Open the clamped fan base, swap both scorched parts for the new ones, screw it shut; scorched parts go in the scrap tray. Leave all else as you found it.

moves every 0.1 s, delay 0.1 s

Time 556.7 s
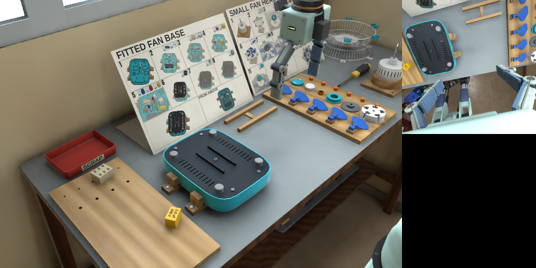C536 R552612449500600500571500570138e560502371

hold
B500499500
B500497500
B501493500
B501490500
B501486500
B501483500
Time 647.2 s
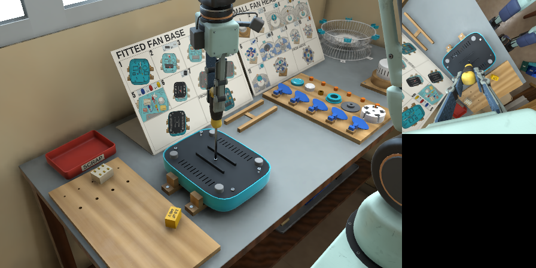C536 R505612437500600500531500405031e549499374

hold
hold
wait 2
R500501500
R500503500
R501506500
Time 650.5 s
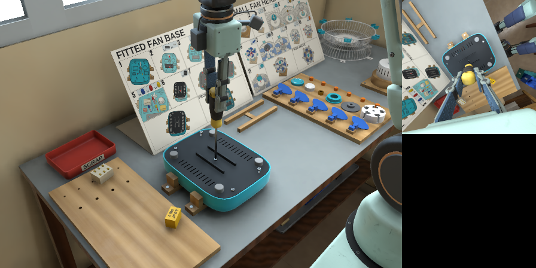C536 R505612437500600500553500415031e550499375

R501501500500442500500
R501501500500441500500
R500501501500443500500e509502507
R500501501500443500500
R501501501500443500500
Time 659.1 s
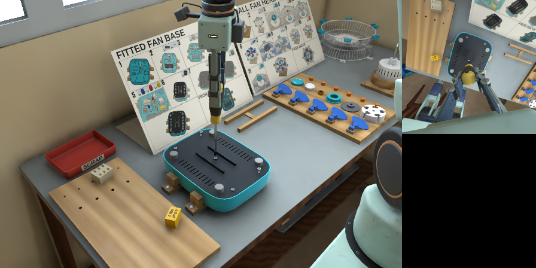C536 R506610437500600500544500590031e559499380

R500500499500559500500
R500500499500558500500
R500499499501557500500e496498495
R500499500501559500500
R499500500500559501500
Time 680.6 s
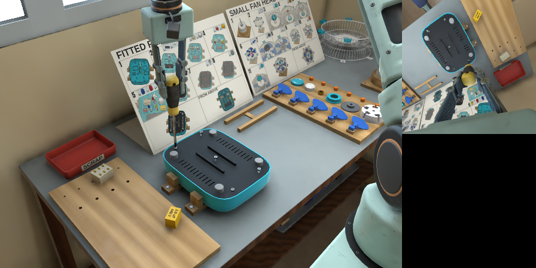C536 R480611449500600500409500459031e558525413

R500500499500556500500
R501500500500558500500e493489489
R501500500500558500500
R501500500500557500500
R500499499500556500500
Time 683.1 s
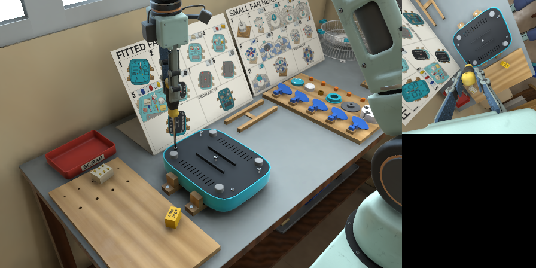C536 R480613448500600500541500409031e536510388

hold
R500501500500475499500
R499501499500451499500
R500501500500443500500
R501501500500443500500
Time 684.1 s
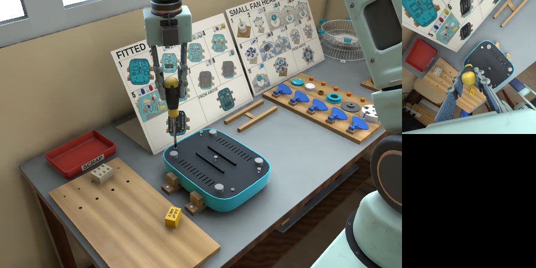C536 R480613448500600500593500538031e544512395

R501501502500441500500e512506513
R500501502500442500500
R500501502500442500500
R500501502500443500500
R500501502500442500500e512508514
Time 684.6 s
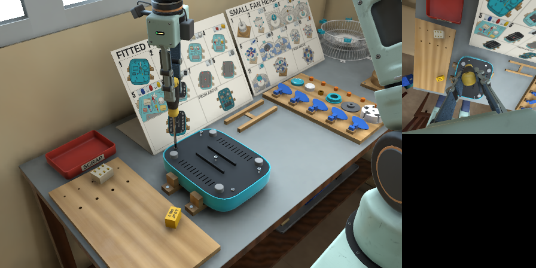C536 R481613448500600500520500598031e549515400

R500501502500441500500
R500501502500442500500
R499501502500442500500
R499501502501442500500e511512513
R499501501501442501500
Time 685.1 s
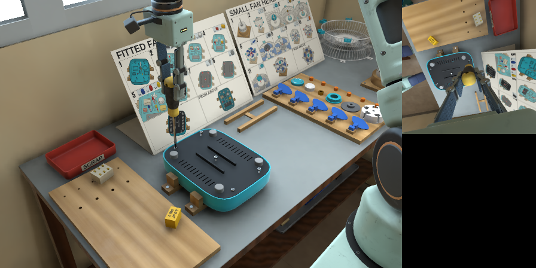C536 R480613449501600500423501564031e553519407

R499500501500441501500
R499500501500442500500
R498499501501447500500
R499496500501466501500
R500493501500492501500
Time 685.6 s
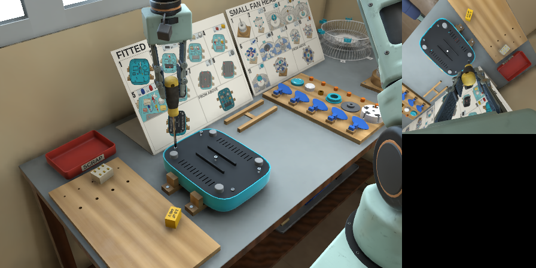C536 R480613449501600500407501463031e558526413

R501494500500522500500e499495497
R501498500500546500500e495491493
R501500500500556500500
R501499499500558500500
R501499499500558500500
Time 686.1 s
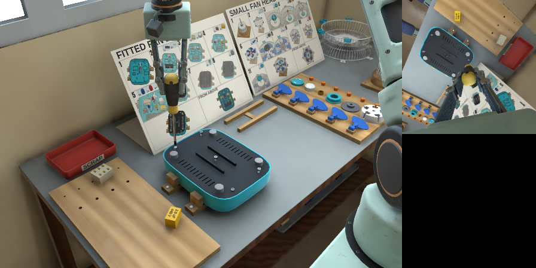C536 R480611449500600500400500508031e557522411

R501500499500557500500
R501500499500557501500e493491489
R500500499500558501500
R501500499500558500500
R500499499500558500500
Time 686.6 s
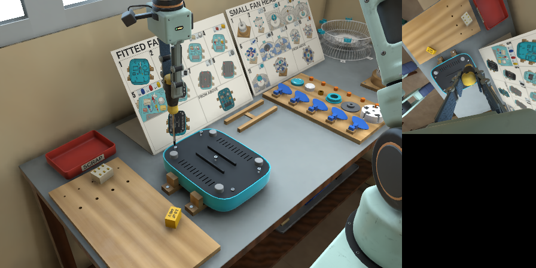C536 R481611449500600500460500592031e552517404

R500499498500558500500
R500500498500559501500e492494490
R499500499500559501500
R500500500499557500500
R499499499499558500500
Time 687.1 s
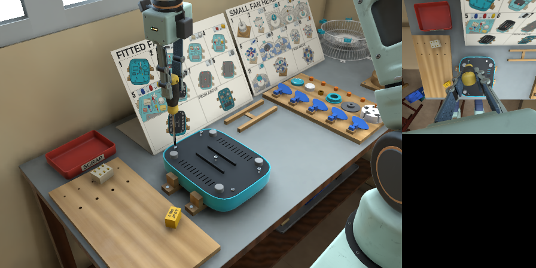C536 R481611448500600500563500578031e547513397

R499499499500558500500
R499500499501557500500
R499500500500558500500
R499500500500559501500e492498493
R499500500500557500500
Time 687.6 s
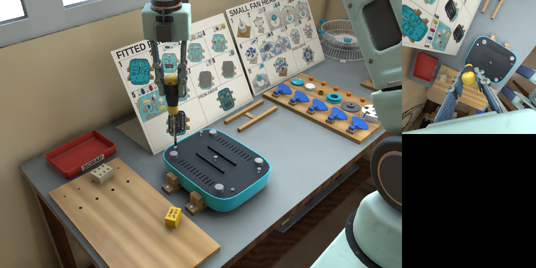C536 R480610448500600500596500471031e540511391

R499501500500559500500
R499502501500554500500
R500504501500535500500
R500506500
hold
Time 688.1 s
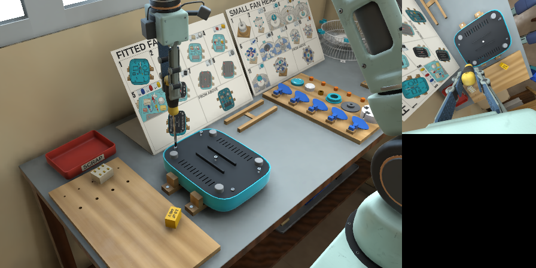C536 R480611448500600500542500409031e536511388

R500502500500500500500
hold
hold
R501501499500476500500
R501501499500452500500
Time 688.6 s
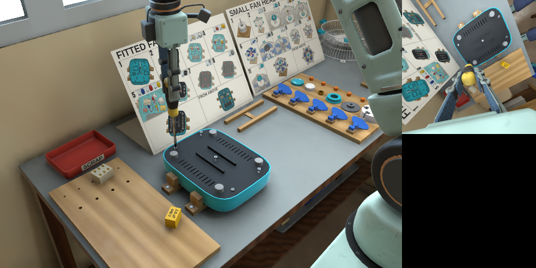C536 R480612448500600500545500411031e536511389

R501501499500442500500e512501511
R501501500500441500500
R502501500500442500500
R501501501500442500500
R501501501500442499500
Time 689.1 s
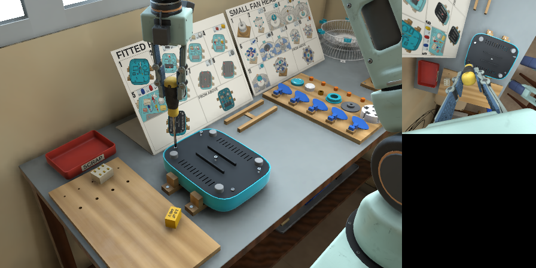C536 R480612448500600500599500486031e541511393

R501501502500442500500e512505512
R501501502500443500500
R501501502500442500500
R500501502501442500500
R500501502501442500500e513507513
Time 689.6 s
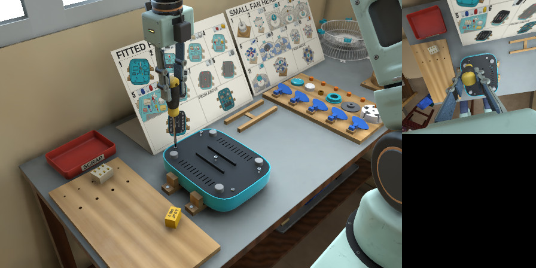C536 R481612448500600500551500586031e547514399

R500501502500441500500
R500501503500441500500
R500501502500443500500
R499501502500442500500
R499501502500441500500e512512514
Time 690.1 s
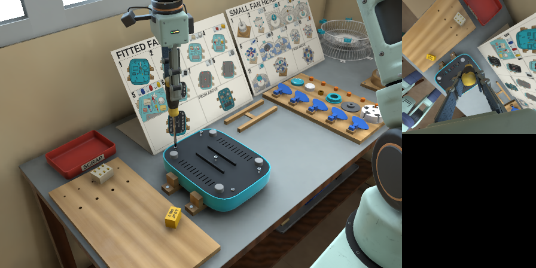C536 R481612449501600500457500590031e552517404

R499501502500441500500
R499500502500442501500
R499500501500443501500
R499500501500443500500
R499499500501446500500e509513512
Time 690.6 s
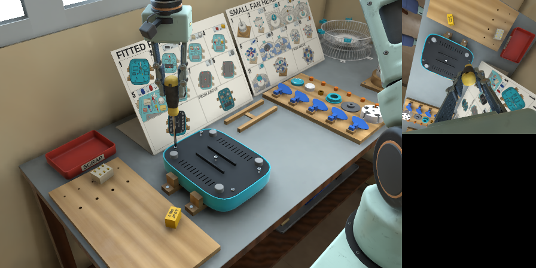C536 R480612449500600500400500493031e557525412

R499496500500465500500
R500493501500492501500
R501494500500522501500
R501498500500546500500
R501499500500557500500
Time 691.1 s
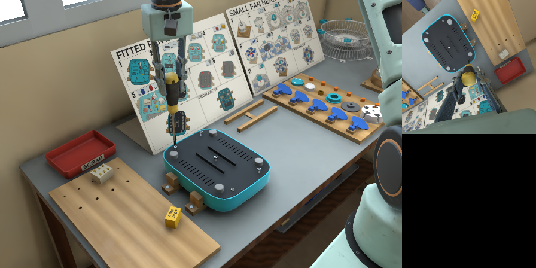C536 R480610449500600500406500466031e559526413

R501500500500557500500
R501500499500557500500e493489489
R501500499500557500500
R501499499500557500500
R501499498500557501500
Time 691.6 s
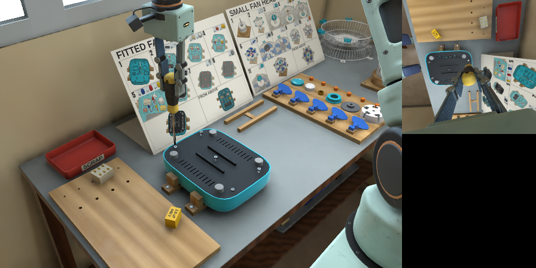C536 R480610449500600500426500567031e554519407

R501500498500559501500
R501500498499559500500e492493490
R500500499499558500500
R500500499500558500500
R499499498500557500500
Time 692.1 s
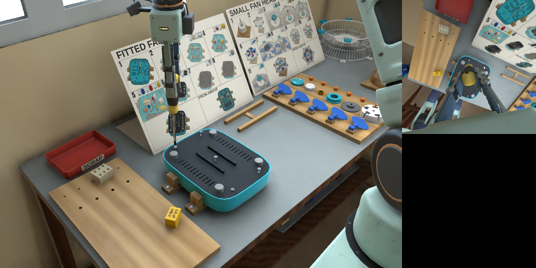C536 R481610448500600500535500594031e548513399

R498499499500558500500
R499500500500557500500
R499500499500557500500e492497491
R499500499500557500500
R499500500500558500500
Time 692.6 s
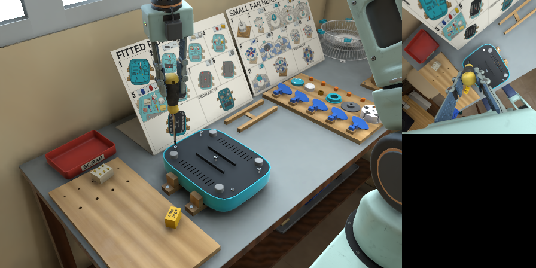C536 R480610448500600500599500514031e542511393

R498500500500559501500
R498500500501558500500
R499500501500558500500
R499502501500554500500e493500495
R500504501500535500500
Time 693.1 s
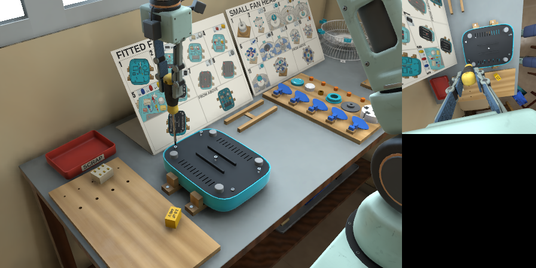C536 R479610448500600500567500426031e537510389

R500506500
hold
R501502500500500500500
hold
R500501500
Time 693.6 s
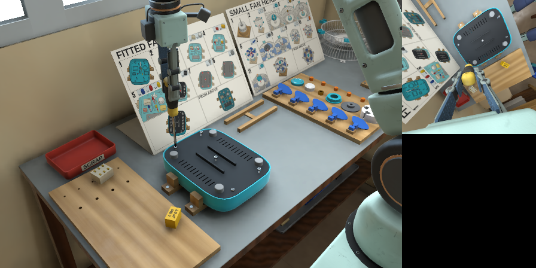C536 R479612448500600500541500409031e536511389

R500501500500496500500
R500501499500476500500
R501501499500454500500
R501501499500444500500
R501501500500443500500
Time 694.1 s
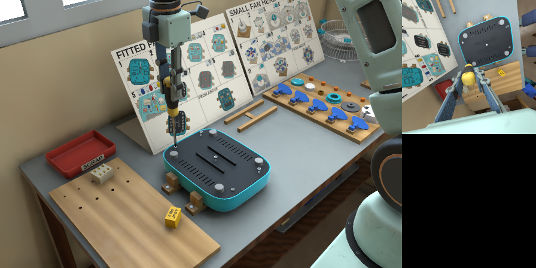C536 R480612448500600500570500429031e538511390

R501501501500442500500
R501501501500442500500e512504512
R501501501500442500500
R502501501500442500500
R501501502500442500500
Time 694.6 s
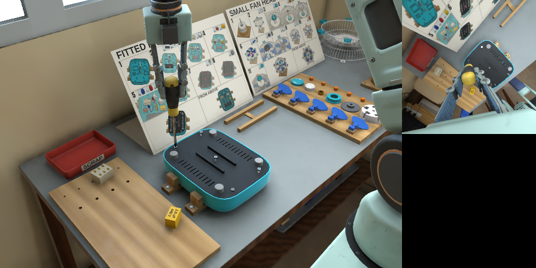C536 R480612448500600500596500528031e544512395

R501501502500442500500e512505512
R500501502500442500500
R500501502500443500500
R500501502501441500500
R500501502500441501500e513509513
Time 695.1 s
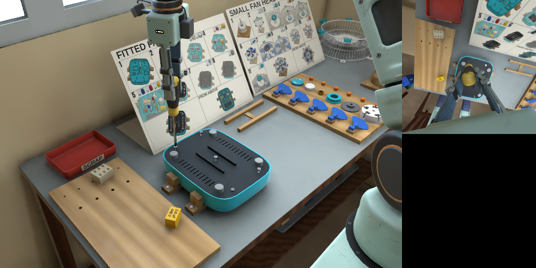C536 R481612448501600500521500598031e549515401

R500501502500442501500
R499501502500443501500
R498501501501441500500e511511514
R498501501500442500500
R499501502500443501500
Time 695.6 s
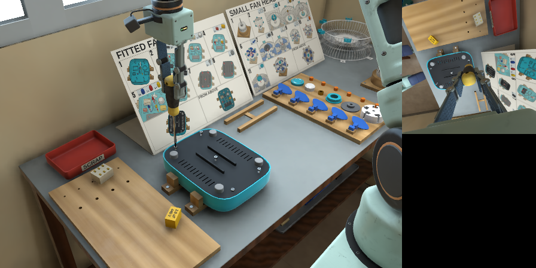C536 R481612449501600500422501563031e554520407

R499500501500442501500
R499500500500442500500
R499499500500446500500e508514512
R500496501500467500500
R500493501500491501500
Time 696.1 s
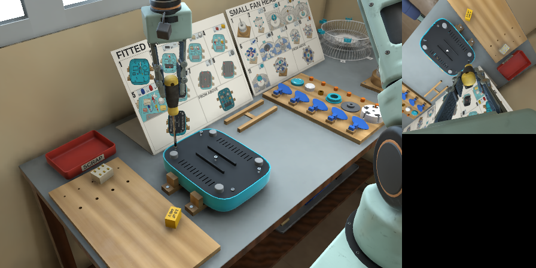C536 R480612449501600500407501464031e558526414

R500494500500522501500
R501498499500545500500
R501500500500556500500
R501500500500558500500e493488489
R501499500500558500500
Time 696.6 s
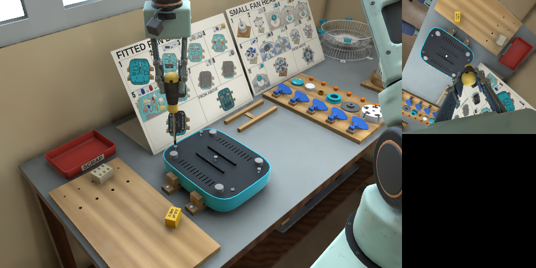C536 R480610449500600500400500508031e557523410

R502499499500558500500
R501499499500557500500
R501500499500557500500
R500500498500557501500e493492490
R500500498500557501500
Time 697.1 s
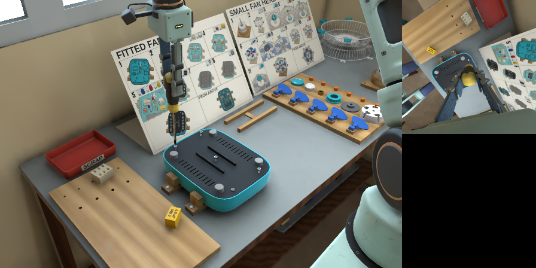C536 R481610449500600500461500592031e552516404

R501500498500557500500
R499500498499557500500
R499500498500559500500
R499499499500558501500
R499499499500557501500
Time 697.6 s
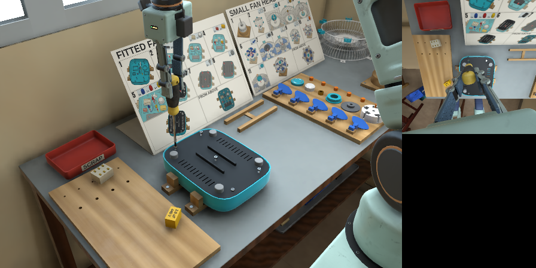C536 R481610448500600500563500577031e547513397

R499499500500558500500e491497492
R498500500500558500500
R498500500500557500500
R499500500500559500500
R499500500500557500500
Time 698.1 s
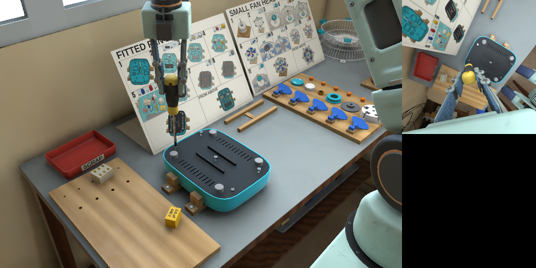C536 R480610448500600500596500471031e540510391

R499501501500558501500
R499502501500553500500e493500495
R499504500500534500500
R500506500500513500500
R500506500
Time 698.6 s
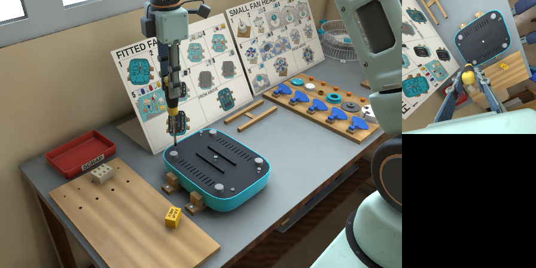C536 R479610448500600500543500410031e537510389

R500506500
hold
hold
R500501500
R500497500
R500496500
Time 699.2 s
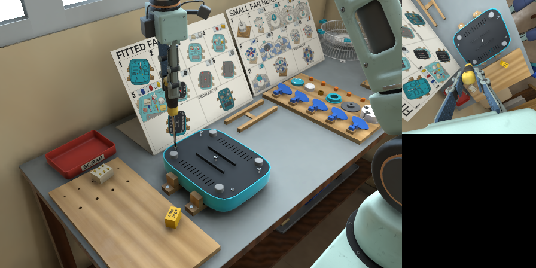C536 R479610448500600500541500409031e537510389

hold
R500499500500500500500
R500499500
hold
hold
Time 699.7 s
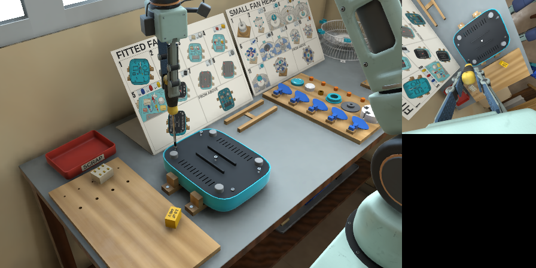C536 R479609448500600500541500409031e537510389

hold
R500501500
R500503500
R500506500
R500508500
R500507499
hold
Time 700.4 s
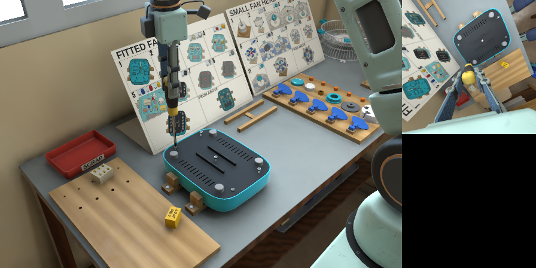C536 R479610448500600500541500409031e537510389

hold
R500501500
R501497500
R505494502
R508493503
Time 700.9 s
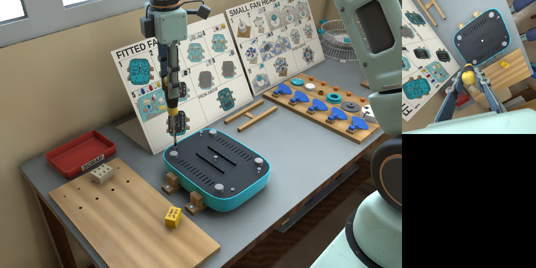C536 R479610448500600500541500409031e537510388

R506496503
hold
hold
hold
hold
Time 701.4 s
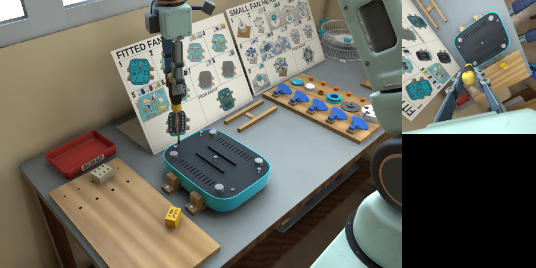C536 R482608449500600500541500409031e538509388

R496498498
R492497496
R493499497
R497503500
R500507501
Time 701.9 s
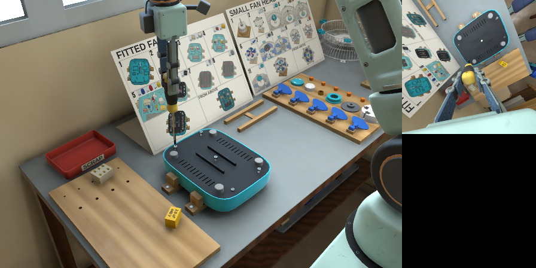C536 R479608448500600500541500409031e537510388

R500509500
hold
R500502499
hold
hold
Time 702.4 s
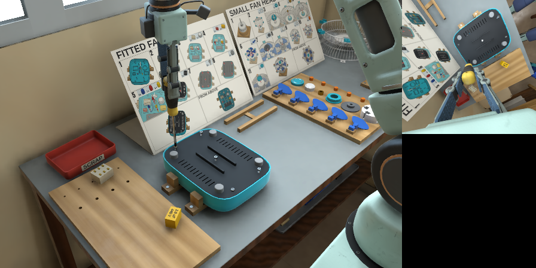C536 R479610448500600500541500409031e536510389

R500501500500476500500
R501501499500452500500
R502501500500442500500e512502510
R502501500500443500500
R501501501500442500500
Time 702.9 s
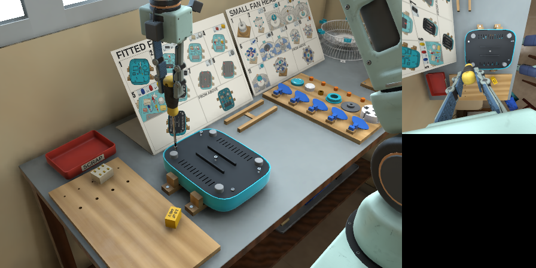C536 R480610448500600500594500465031e541511392

R501501501500443500500
R501501501501441500500
R501501501501441500500e513504512
R501501502501442500500
R501501503500443501500
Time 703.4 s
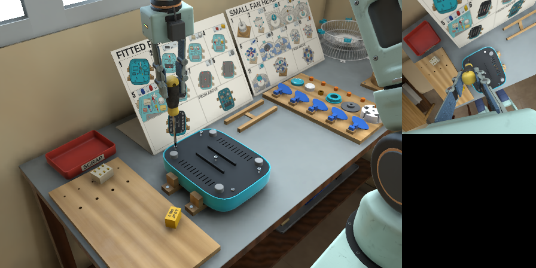C536 R480610448501600500582499558031e545512396

R500501503500443501500
R499501503501442500500
R499501502501441500500
R499501502501441501500e513508514
R499501503500442501500
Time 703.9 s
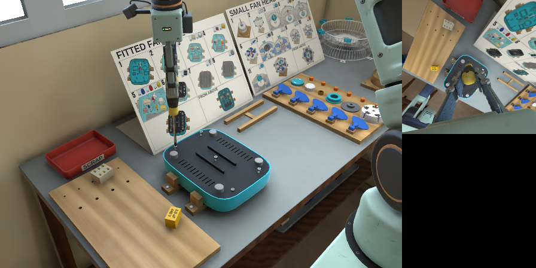C536 R481610448501600500488500599031e550515402

R499501503500442501500
R498501502500442501500
R498500501501443501500
R498500501500442501500e510513513
R498500501500443501500
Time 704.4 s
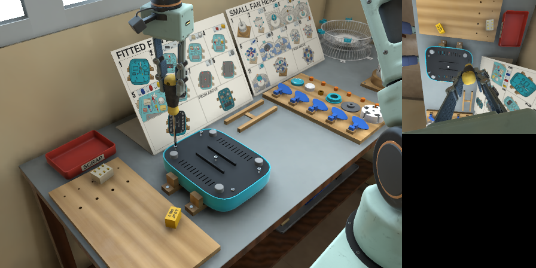C536 R480610449501600500407501536031e555520408

R498500501500442501500
R498499500500446501500
R498496500500466501500
R499493500500492501500
R501494500500522501500e501495497
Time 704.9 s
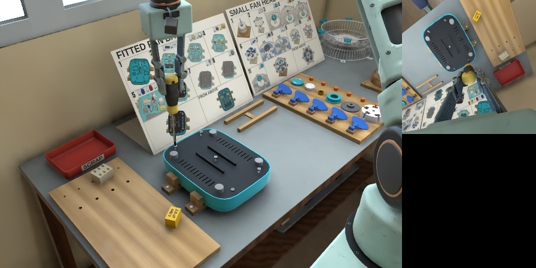C536 R479609449500600500411500454031e558526414

R502498500500546500500e497491493
R502500500500557500500
R501500499500558500500
R501499499500557500500
R501499499500557500500
